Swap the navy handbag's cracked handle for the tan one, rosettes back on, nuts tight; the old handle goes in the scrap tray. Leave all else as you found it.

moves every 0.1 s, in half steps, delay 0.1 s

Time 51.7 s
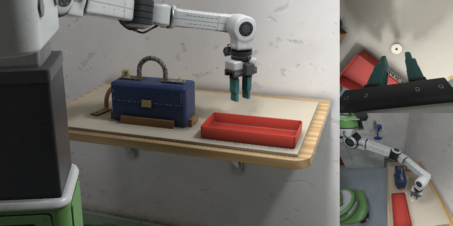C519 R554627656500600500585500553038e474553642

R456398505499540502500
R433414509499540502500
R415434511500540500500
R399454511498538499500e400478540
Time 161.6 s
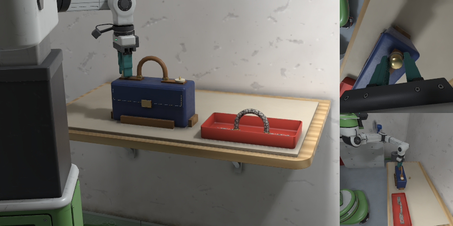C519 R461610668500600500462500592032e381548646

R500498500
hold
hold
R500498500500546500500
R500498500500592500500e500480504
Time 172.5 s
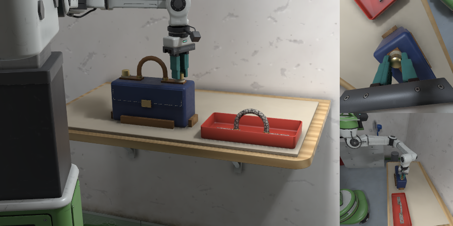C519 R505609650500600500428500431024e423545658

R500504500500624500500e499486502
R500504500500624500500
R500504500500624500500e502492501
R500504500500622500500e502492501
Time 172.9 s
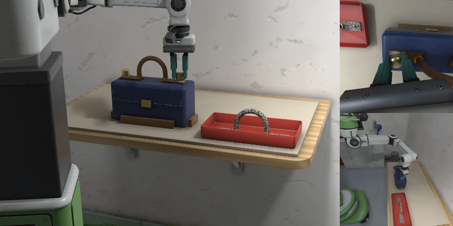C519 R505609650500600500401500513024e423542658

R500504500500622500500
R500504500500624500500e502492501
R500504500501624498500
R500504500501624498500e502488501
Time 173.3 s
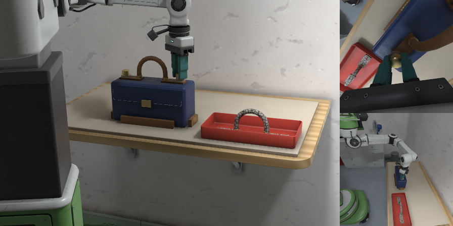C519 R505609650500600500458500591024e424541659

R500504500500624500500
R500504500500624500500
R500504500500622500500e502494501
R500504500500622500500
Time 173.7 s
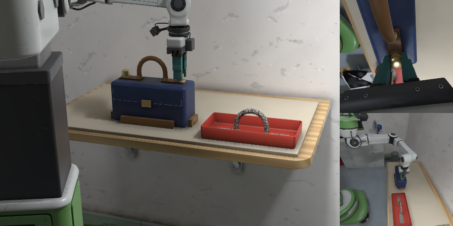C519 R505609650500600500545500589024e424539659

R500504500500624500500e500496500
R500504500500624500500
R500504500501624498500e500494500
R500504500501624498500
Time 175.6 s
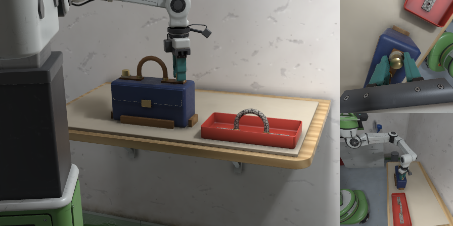C519 R505610650500600500522500402033e424536659

R500498500500382500500
R500498500500378500500e500500500
R500498500500378500500
R500498500500378500500e500500500
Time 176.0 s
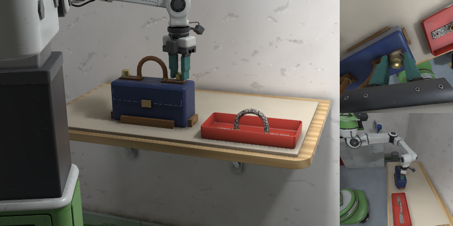C519 R505609650500600500585500447033e424536659

R501498498500378500500
R501500498500378500500e500502500
R498502499500378500500
R500500500500378500500
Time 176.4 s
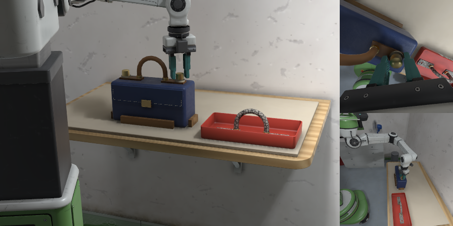C519 R505609650500600500597500523033e424537659

R500498500500378500500e500504500
R500498500500378500500
R500498500500378500500e500502500
R500500500498378499500
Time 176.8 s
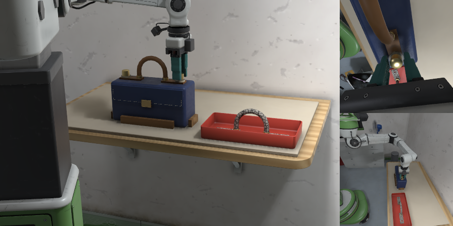C519 R505609650500600500533500595033e424539659

R500500500498378499500e503506499
R500500500500378500500
R501500498500380500500e503508499
R501500498500380500500
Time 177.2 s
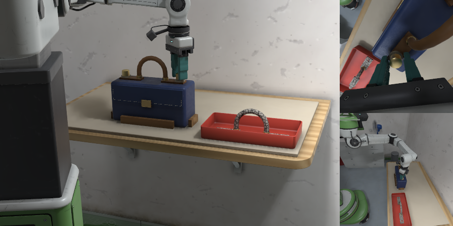C519 R505609650500600500456500590033e423540659

R500498500500378500500e498510499
R500500500498378499500e498506499
R498500499498378499500
R498500499500378500500e498508499
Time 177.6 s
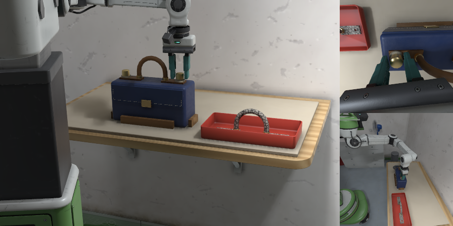C519 R505609650500600500401500511033e423542659

R501500498500378500500
R502498501500378500500e501514498
R500498500500378500500e501512498
R500500500500386500467
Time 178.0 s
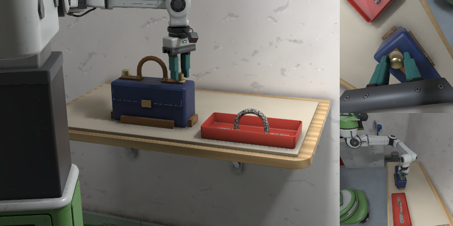C519 R505609650500600500429500429033e423545658

R501500498500428500500
hold
R500500500500496500500
hold
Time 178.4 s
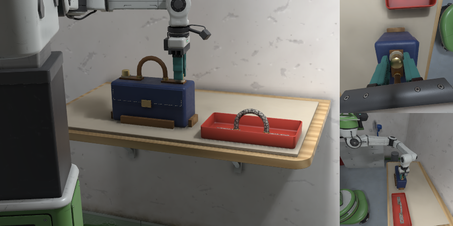C519 R505609650500600500476500403027e423547658

hold
hold
R500500500
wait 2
R500500500500550500500e499488502
R500500500500600500500
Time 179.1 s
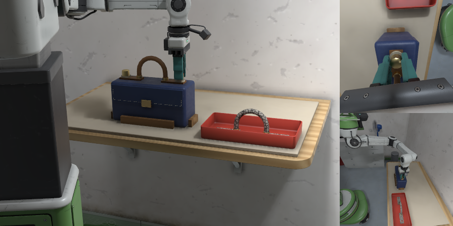C519 R505609650500600500473500404024e423547658

R500500500500620500500e501484503
R500500500500622500500
R500500500500622500500e499486502
R500500500500622500500
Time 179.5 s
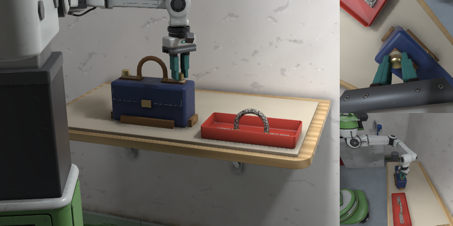C519 R505609650500600500409500459024e423544658

R500500500500622500500e502490501
R500500500500622500500
R500500500500622500500e504486502
R500500500500622500500
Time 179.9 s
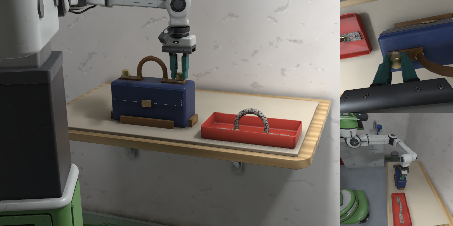C519 R505609650500600500411500546024e423542659

R500500500500622500500e502490501
R500500500500622500500
R500500500500622500500e502490501
R500500500500622500500
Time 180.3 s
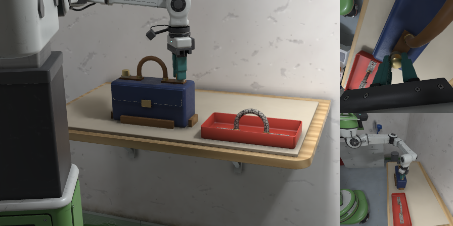C519 R505609650500600500470500595024e424540659

R500500500501622498500e500494500
R500500500501622498500
R500500500500622500500e502490501
R500500500500622500500
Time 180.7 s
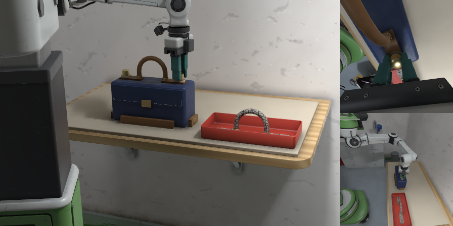C519 R505609650500600500555500583024e424538659

R500500500501622498500e500496500
R500500500501622498500
R500500500500622500500e502490501
R500500500500622500500
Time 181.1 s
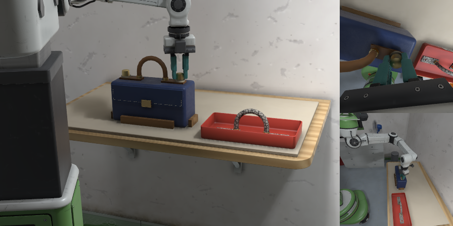C519 R505609650500600500600500497024e424537659

R500500500501622498500e500494500
R500500500501622498500
R500500500500622500500
R500500500500612500510e500500500
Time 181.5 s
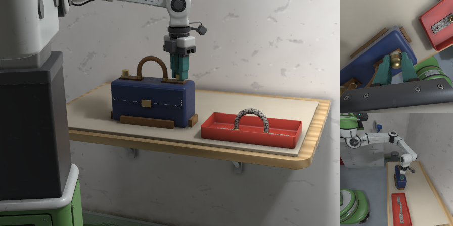C519 R505609650500600500560500420024e424536659

R500500500500572500508
hold
R500500500500504500500
hold
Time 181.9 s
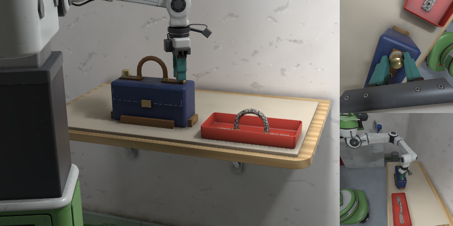C519 R505609650500600500521500402032e424536659

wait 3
R500500500500450500500e500500500
R500500500500400500500e500500500
R500500500500380500500
R498500499500380500500e496502500
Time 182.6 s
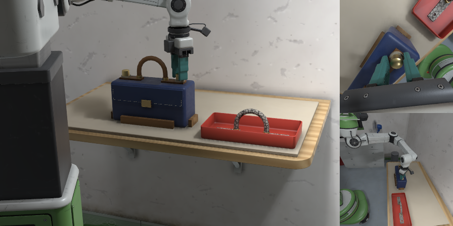C519 R505609650500600500554500416032e424536659

R498498499500378500500
R500498500500378500500e500502500
R500500500500378500500
R500500500500378500500e500502500
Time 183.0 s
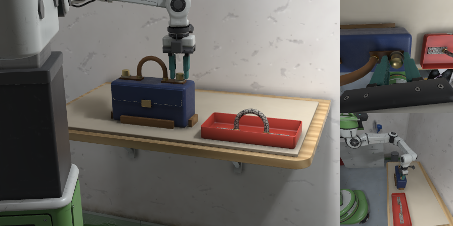C519 R505609650500600500599500489032e424537659

R501500498500378500500
R501498498500378500500e500502500
R500500500500378500500
R500500500500378500500e498508499
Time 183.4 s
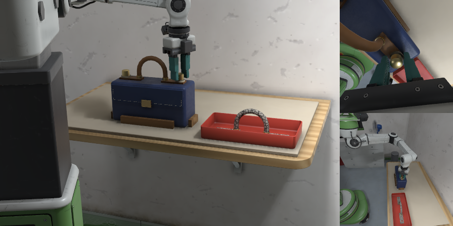C519 R505609650500600500570500571032e424538659

R500500500500380500500
R500498500500380500500e500502500
R500500500500378500500
R500500500500378500500e500504500
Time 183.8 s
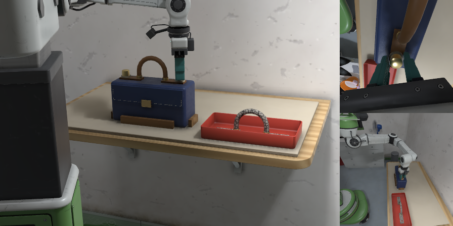C519 R505609650500600500500500600032e423539659

R499500497498378499500
R500498500500378500500e498510499
R500498500500378500500e498508499
R500498500500378500500
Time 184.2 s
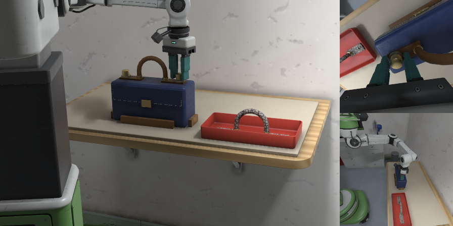C519 R505609650500600500415500553032e423541659

R500500500500378500500e498508499
R501500498500378500500
R501500498500378500500e498508499
R500500500498378499500
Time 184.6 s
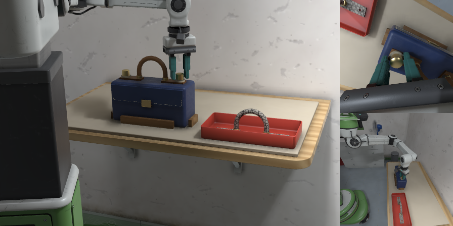C519 R505609650500600500406500467032e423543658

R500498500500378500500e498510499
R500500500500388500467
R500500500500430500500
R500500500500472500500
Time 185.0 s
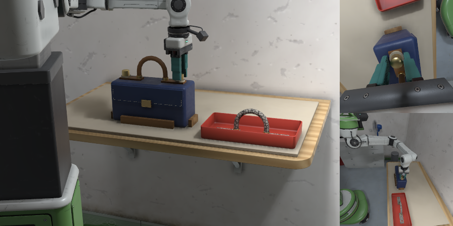C519 R505609650500600500456500410032e423546658

hold
hold
hold
hold
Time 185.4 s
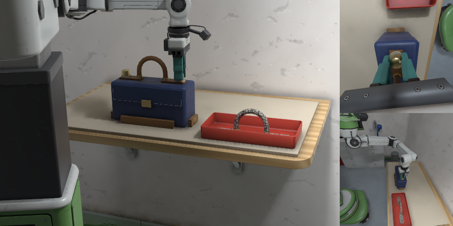C519 R505609650500600500477500403024e423547658

hold
R500498500500550500500e499488502
R500498500500600500500
R500500500500620500500e499486502
R500500500500622500500
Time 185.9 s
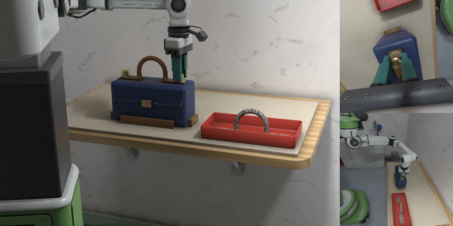C519 R505609650500600500444500417024e423545658

R500500500500622500500e499486502
R500500500500622500500
R500500500500622500500e499486502
R500500500500622500500
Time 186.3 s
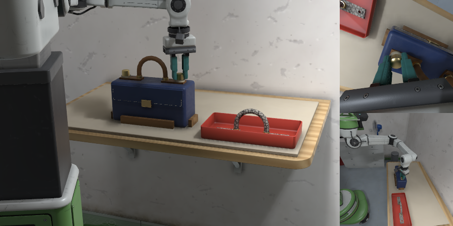C519 R505610650500600500400500492024e423543658

R500500500500622500500e502492501
R500500500500622500500
R500500500500622500500e502490501
R500500500500622500500
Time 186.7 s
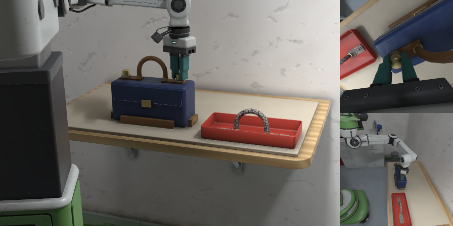C519 R505610650500600500431500573024e424541659

R500500500500622500500e502490501
R500500500501622498500
R500500500501622498500e502488501
R500500500500622500500
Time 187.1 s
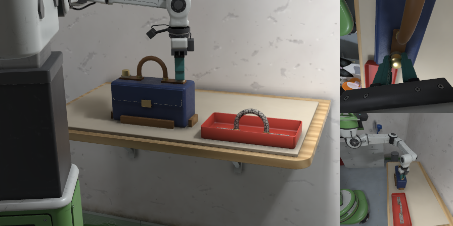C519 R505610650500600500514500599024e424539659

R500500500500622500500
R500500500500622500500e500496500
R500500500500622500500
R500500500500622500500e502488501
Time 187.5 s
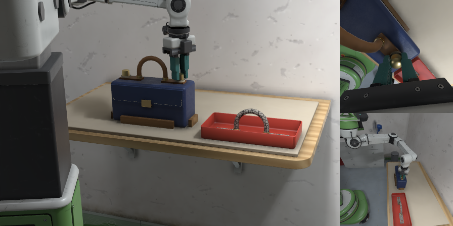C519 R505610650500600500580500560024e424538659

R500500500500622500500
R500500500501622498500e500494500
R500500500501620498500
R500500500501620498500e500494500
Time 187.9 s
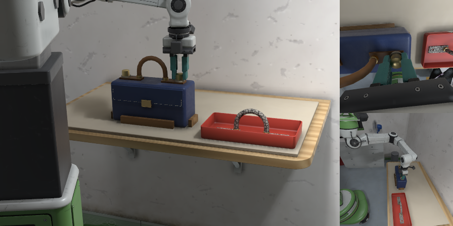C519 R505610650500600500593500464024e424536659

R500500500500622500500
R500500500500614500510
R500500500500572500509
R500500500500528500500e500496500
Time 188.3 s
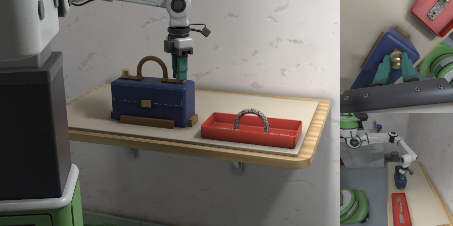C519 R505610650500600500533500406024e424536659

hold
hold
hold
hold
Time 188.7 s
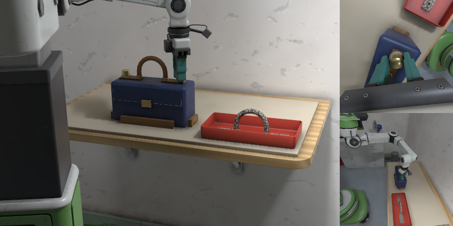C519 R505610650500600500521500402033e424535659

hold
R500498500500450500500
R500498500500400500500e500502500
R500500500500380500500
R501498498500380500500e500500500
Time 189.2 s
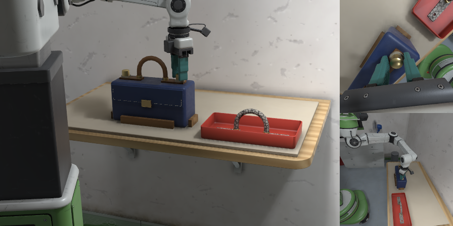C519 R505610650500600500554500416033e424536659

R500498500500378500500
R498500499500378500500e496502500
R498500499500378500500
R500498500500378500500e500502500
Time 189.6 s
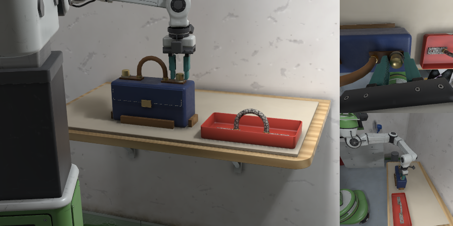C519 R505610650500600500599500489033e424537659

R500500500500378500500
R500500500500378500500e500504500
R501500498500378500500
R501498498500378500500e500502500
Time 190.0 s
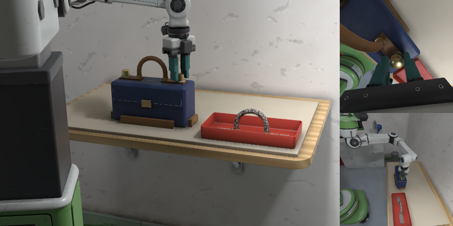C519 R505610650500600500570500571033e424538659

R500500500500378500500
R500498500500378500500e500504500
R500500500498378499500
R500500500498380499500e498506499
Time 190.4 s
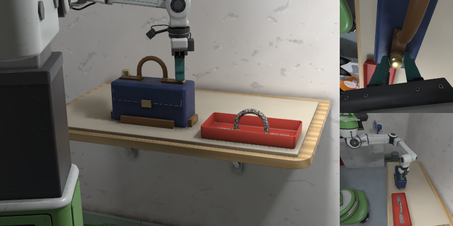C519 R505610650500600500488500599033e424539659

R500500500500378500500
R501498498500378500500e498508499
R501500498500378500500
R500498500500378500500e498508499
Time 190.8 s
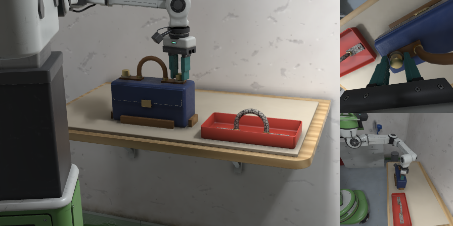C519 R505610650500600500415500553033e423541659

R500500500498378499500
R498500499498378499500e498506499
R500500500500378500500
R500498500500380500500
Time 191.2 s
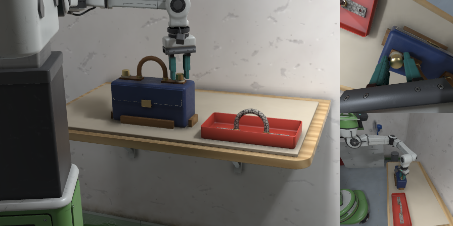C519 R505610650500600500406500466033e423543658

R500500500500380500500e501512498
R500500500500386500467
R501500498500428500500
R498500499500472500500
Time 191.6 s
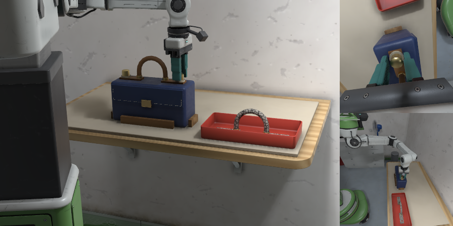C519 R505610650500600500456500410033e423546658

R500498500
hold
hold
hold
